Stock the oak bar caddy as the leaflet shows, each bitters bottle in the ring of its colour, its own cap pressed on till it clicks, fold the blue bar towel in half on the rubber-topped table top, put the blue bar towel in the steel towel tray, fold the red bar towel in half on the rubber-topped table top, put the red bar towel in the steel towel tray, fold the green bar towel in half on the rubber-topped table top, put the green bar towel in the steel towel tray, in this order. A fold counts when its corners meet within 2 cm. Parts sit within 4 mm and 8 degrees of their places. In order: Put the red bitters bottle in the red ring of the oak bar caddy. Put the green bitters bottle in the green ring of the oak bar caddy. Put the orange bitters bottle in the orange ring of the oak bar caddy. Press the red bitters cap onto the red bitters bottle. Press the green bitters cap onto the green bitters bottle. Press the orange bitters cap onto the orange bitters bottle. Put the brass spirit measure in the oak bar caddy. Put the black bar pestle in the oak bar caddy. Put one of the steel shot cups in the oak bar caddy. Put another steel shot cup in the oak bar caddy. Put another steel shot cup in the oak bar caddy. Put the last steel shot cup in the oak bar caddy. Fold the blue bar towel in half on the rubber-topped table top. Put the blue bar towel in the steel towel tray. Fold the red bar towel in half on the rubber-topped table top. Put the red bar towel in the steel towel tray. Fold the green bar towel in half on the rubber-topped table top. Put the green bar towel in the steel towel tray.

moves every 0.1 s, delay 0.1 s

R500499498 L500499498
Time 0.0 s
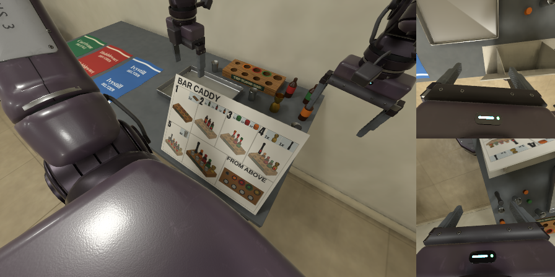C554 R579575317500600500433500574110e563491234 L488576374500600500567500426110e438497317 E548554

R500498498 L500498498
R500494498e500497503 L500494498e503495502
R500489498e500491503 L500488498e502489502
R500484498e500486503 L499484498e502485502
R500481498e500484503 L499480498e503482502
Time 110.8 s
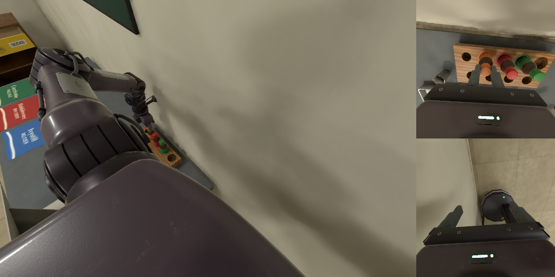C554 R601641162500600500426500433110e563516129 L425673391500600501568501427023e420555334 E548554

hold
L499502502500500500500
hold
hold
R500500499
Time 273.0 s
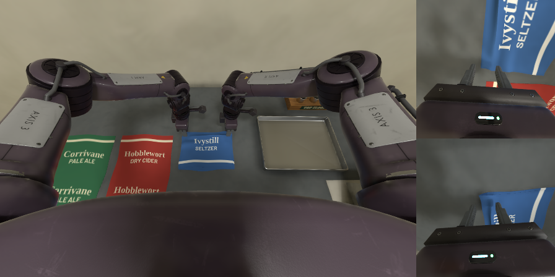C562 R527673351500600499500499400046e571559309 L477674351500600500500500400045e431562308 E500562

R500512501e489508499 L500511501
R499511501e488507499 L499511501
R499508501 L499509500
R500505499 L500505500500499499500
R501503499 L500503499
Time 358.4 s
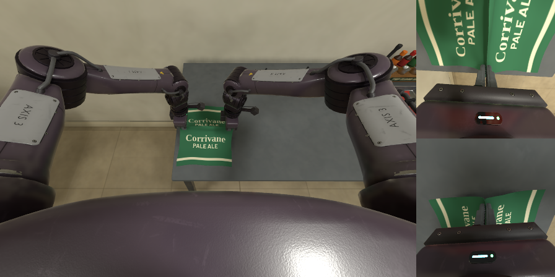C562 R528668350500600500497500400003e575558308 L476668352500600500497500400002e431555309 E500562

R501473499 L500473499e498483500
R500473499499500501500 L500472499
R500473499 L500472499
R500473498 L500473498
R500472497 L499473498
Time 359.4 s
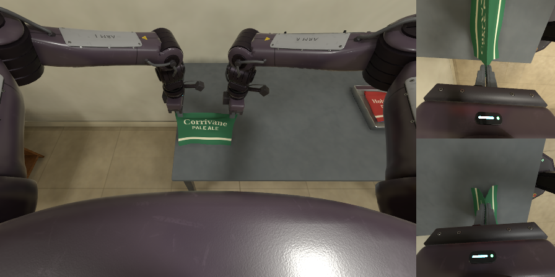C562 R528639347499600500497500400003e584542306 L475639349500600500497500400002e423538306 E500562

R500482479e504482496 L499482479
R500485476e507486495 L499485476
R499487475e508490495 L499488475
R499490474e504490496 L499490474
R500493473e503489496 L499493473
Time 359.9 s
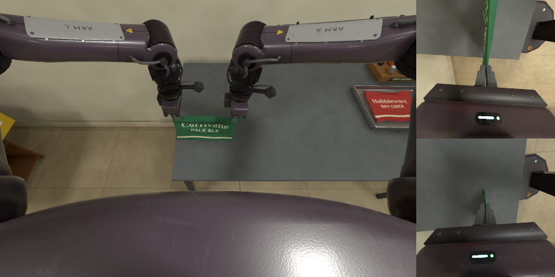C562 R528630336499600500497500400003e589534303 L475630338500600500497500400002e416532303 E500562

R500496473e505493496 L499496473
R499498474e505497497 L499498475
R499499477 L500499477
R500500479 L500499478
R500500481 L499500480
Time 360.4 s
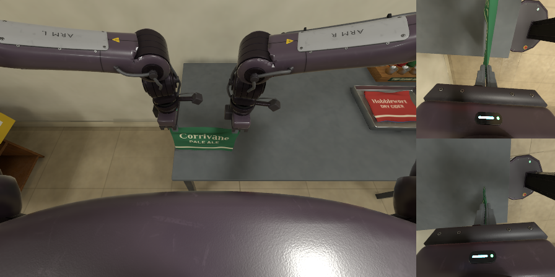C562 R527628323499600500497500400003e592530301 L475628325500600500497500400002e411532300 E500562

R500499482 L499500483
R500499484 L500499485
R500500487 L500499487
R500500490 L500500490
R500500492 L500500492
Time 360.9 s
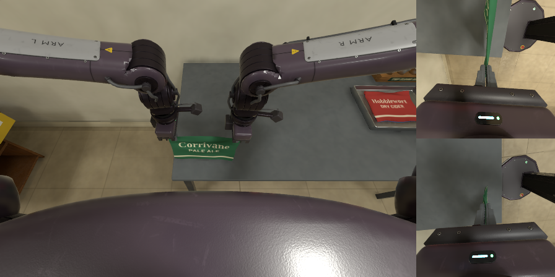C562 R527628314499600500497500400003e594531301 L474628316500600500497500400002e408532299 E500562

R500499494 L500499494
R500499496 L500499496
hold
hold
hold
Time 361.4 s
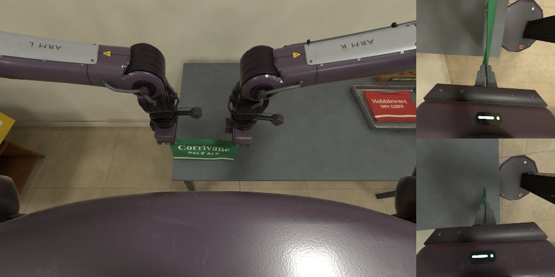C562 R527628312499600499497499400003e594531300 L474628314500600500497500400002e408532299 E500562

hold
hold
hold
hold
hold
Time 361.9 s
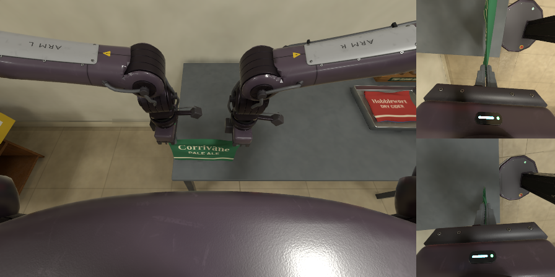C562 R527628312499600499497499400003e594531300 L474628314500600500497500400002e408532299 E500562

L501500499
hold
hold
L500499499
hold
hold
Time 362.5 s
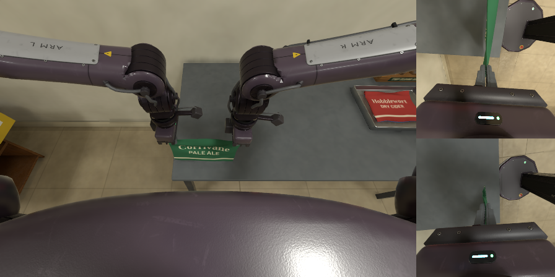C562 R527628312499600499497499400003e594531300 L475628314500600500497500400002e408532299 E500562

hold
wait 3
R500500498 L500500499
R501501498 L501501499
R503503499 L503503499
R505504500 L505504499
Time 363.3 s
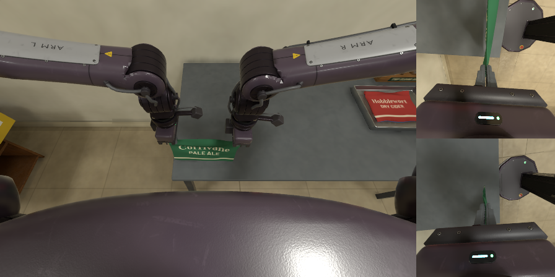C562 R527628312499600499497499400003e594531300 L475628314500600500497500400002e408533299 E500562

R506506500501500499500 L506506499
R506507500 L506507500
R505510502 L504510502
R503512505 L503512505
R502513508 L502513507
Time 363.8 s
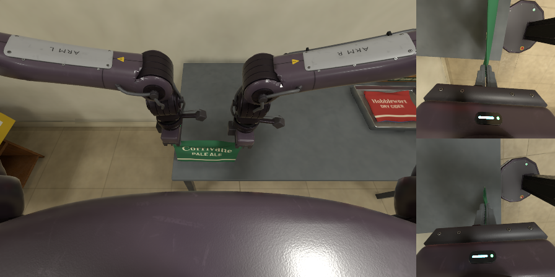C562 R530633313500600500497500400003e595533300 L477633315500600500497500400002e411535301 E500562

R501514511e495506504 L501514510
R501514513e495506504 L500514513
R500513514e495505504 L500513515
R500513515 L500513516
R501513516 L500514515
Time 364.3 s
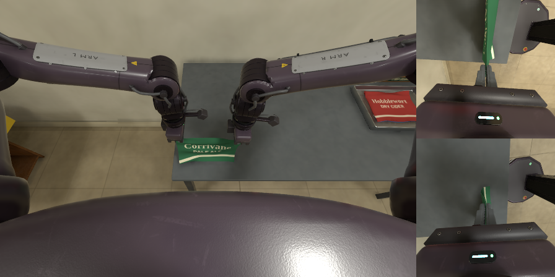C562 R530641320500600500497500400003e593537302 L478641322500600500497500400002e414539303 E500562

R501514516 L500513515e510505505
R500514515 L501513516
R501514515 L501514516
R500514515 L500514515
R500514515 L500514515
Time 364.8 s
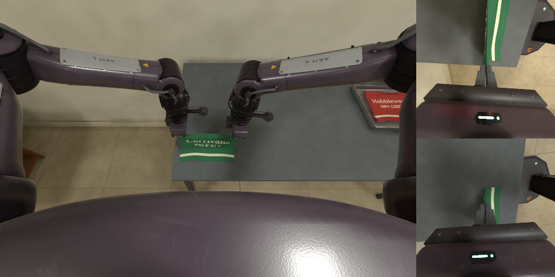C562 R531649329500600500497500400003e589541304 L478649331500600500497500400002e419543306 E500562

R501514515 L500514514
R501513515 L500514514
R500514514 L501514514
R500514514 L501514515
R501514515 L500514515
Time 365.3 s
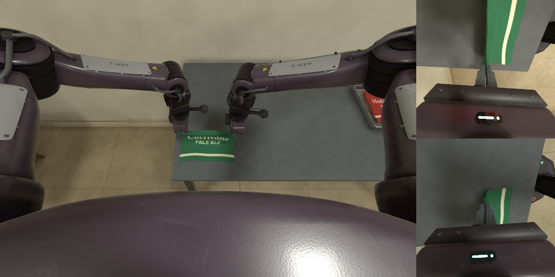C562 R531657338500600500497500400003e585546306 L479657340500600500497500400002e424548308 E500562

R501513516 L500513516
R500514515 L500514515
R500514515 L500514515
R501514515e484509503 L501514515
R501513515 L501513515
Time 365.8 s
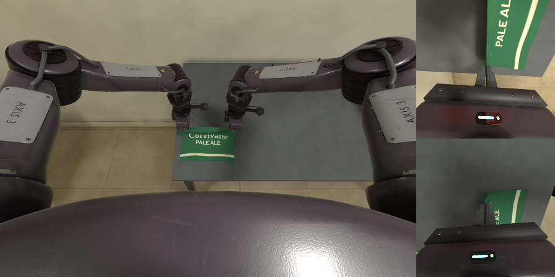C562 R531666347500600500497500400003e579552308 L479666349500600500497500400002e430554309 E500562

R500513515 L500513514
R500513513 L500513514
R500512512 L500512513
R501511512 L500510511
R501510510 L501510510
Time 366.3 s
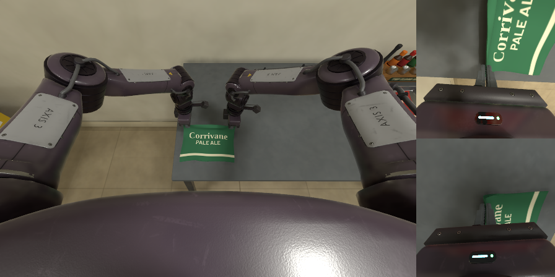C562 R531673355500600500497500400003e571558309 L479673357500600500497500400002e439560310 E500562

R500507508e489516498 L501508508
R500506506 L500507506
R501505505 L500505505
R501504504501500500500 L500503503
R500502502 L499502502
